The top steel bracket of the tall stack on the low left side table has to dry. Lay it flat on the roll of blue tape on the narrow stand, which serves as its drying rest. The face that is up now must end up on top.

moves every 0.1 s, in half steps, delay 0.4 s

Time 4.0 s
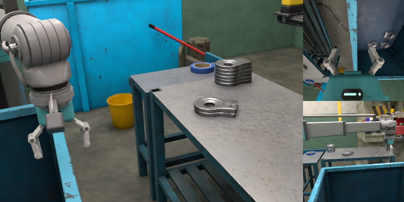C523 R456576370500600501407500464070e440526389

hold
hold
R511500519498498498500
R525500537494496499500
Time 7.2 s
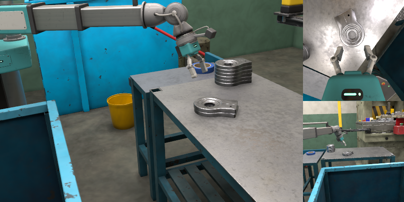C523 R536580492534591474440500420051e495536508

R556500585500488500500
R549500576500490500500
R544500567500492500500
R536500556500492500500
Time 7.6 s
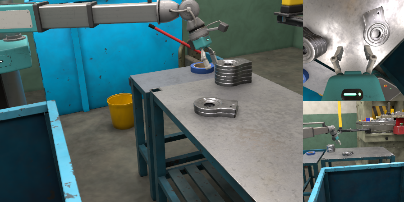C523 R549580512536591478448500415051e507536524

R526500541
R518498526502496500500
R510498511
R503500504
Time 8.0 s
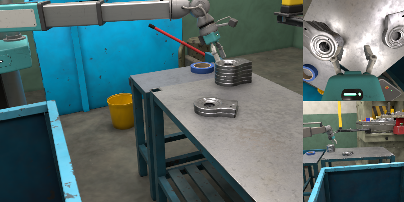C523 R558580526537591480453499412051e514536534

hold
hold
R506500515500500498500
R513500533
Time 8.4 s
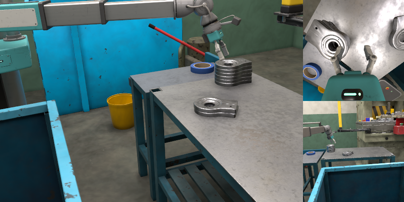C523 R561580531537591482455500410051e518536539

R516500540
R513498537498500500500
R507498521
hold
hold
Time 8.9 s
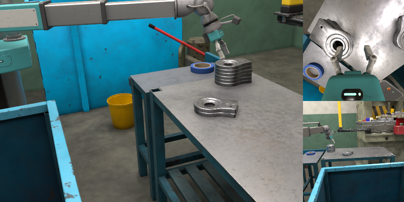C523 R563580537538591481455500410051e520536545

R500500500
R500510500e500510500
R500526500e500526500
R500542500e500538500
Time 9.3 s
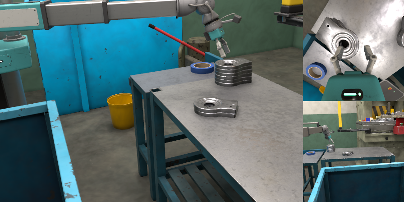C523 R564580539538590481455499410051e521536547

R500546500e502544500
R500544500e500544500
R500534500e498534500
R500516500e498516500
hold
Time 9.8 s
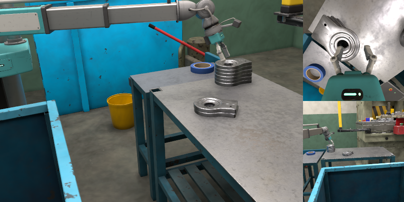C523 R564587539538591481455500410051e521544547

hold
R500498500500500500460
R500500500500500500460
R500500500500500500460
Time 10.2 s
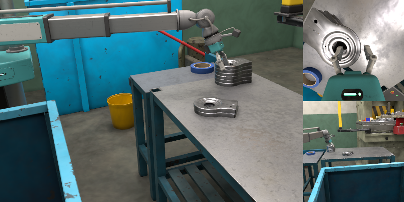C523 R564593539538590481455500410051e521548547

R500500500500500500460
R500500500500500500460
hold
hold
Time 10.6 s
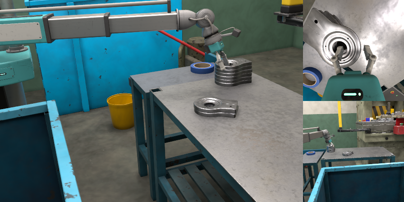C523 R564592539538590481455500410047e521548547

hold
hold
hold
R500496500
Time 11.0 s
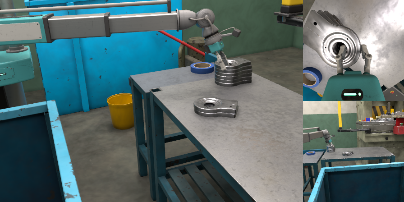C523 R564592539538591481456499410036e521548547

R500484500e498484500
R500468500e498470500
R500460500e498462500
R500466500e496470501
R498482500
R498496500502500498500
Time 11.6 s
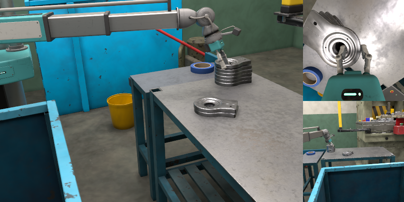C523 R564590539538591480455499410036e521547547

hold
hold
hold
R497500519500496500500
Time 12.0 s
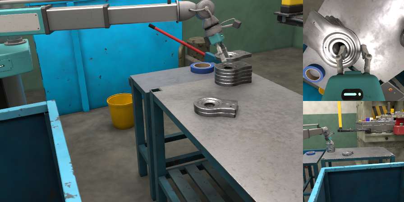C523 R564585539538591481455499410036e521540547

R493500539500492500500
R488500558500486498500
R484500571500482498500
R481498583500480500500
R482498589500480500500
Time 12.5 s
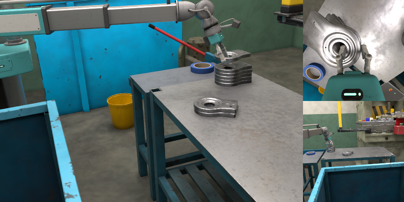C523 R563585542538591482457500410036e520540548

R480500592502478500500
R480500592502478500500
R480500592502478500500
R482500589500478500500
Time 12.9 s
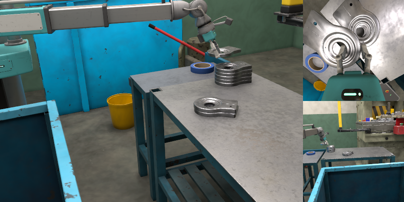C523 R560585558541590487470499405036e516541560

R482500585500480500500
R483498579502482500500
R485498569502482500500
R489498554500486500500
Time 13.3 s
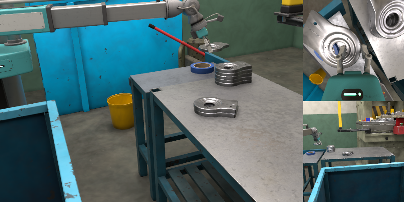C523 R555585581542591495489499401036e510541578

R492498542502490500500
R494498527502494500500
R497498510
hold
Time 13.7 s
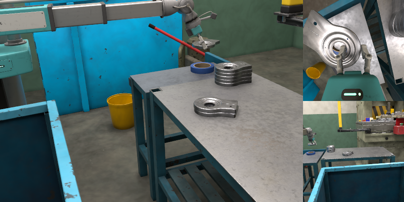C523 R551585596543590500501499400036e507541590

R500500500
hold
hold
R500508500e500508500
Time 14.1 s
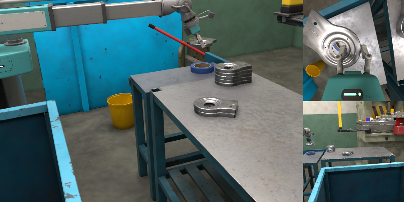C523 R551585600542591502504500400036e506541592

R500522500e500524500
R500538500e500536500
R498550500e504542499
R498556500e506544499
R500554500e506542499
R500552498e502542500
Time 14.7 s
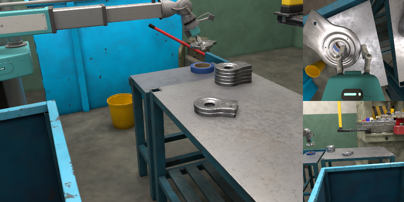C523 R551589600542591502504500400036e506545592

R500552498e502544500
R500552500e502542500
R500544500e498544500
R498530500e494534501
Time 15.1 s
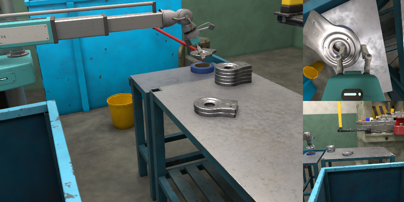C523 R551599600541591501504500400036e507553592

hold
R500498500
hold
hold
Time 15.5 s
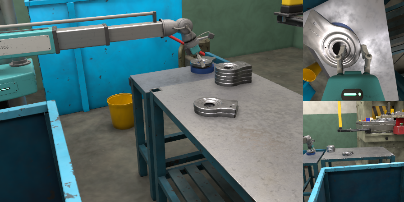C523 R551609600542591501504500400036e506565592

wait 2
R500500500
R500502500
R500504500
R500506500
R498508500
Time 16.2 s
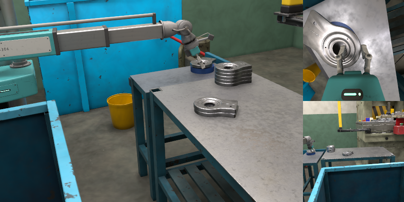C523 R551609600543590502504500400036e506565592

R498508500
R500508500
R500498500e500498500
hold
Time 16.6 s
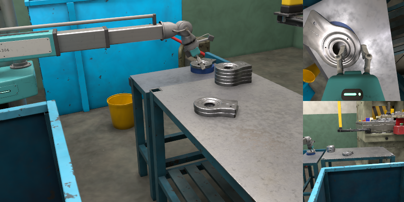C523 R551610600543591502504500400036e506566592

hold
hold
hold
R500500500500500500517
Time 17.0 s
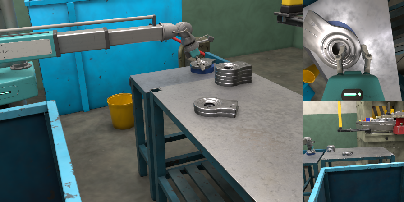C523 R551611600543590502504500400035e506567592

hold
hold
hold
hold
hold
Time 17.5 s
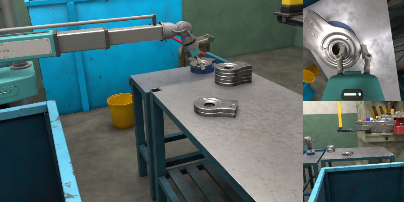C523 R551610600542591501504500400038e506566592

hold
hold
R500498500
R500486500e498488500
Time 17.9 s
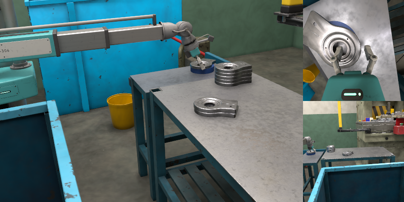C523 R551610600542591501504500400052e506566592

R500470500e500470500
R500454500e498460500
R500446500e494456499
R498444500e494456499
R500444500e494456499
R500446500e498456500
R500448500e500458500
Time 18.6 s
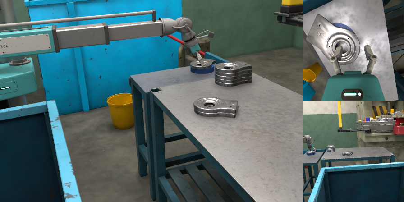C523 R551605600543590501504500400052e506561592

R500448500e500456500
R500454500e502456500
R500468498e504466499
hold
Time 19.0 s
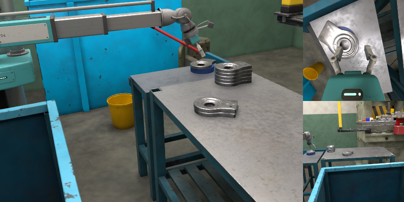C523 R551593600544590502504500400052e506548592

hold
hold
hold
hold
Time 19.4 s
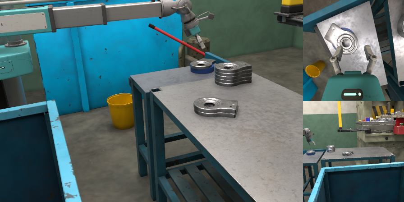C523 R551585600542591501504500400052e506541592

hold
hold
hold
hold
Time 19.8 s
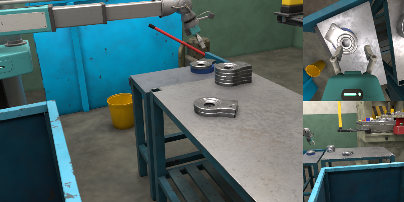C523 R551586600542591501504500400052e506541592

hold
hold
hold
hold
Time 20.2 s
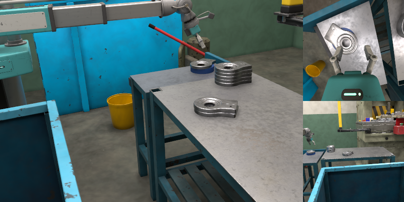C523 R551586600543591501504500400052e506541592

hold
hold
hold
hold
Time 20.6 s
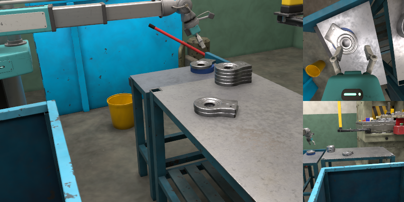C523 R551586600543591501504500400052e506541592

done
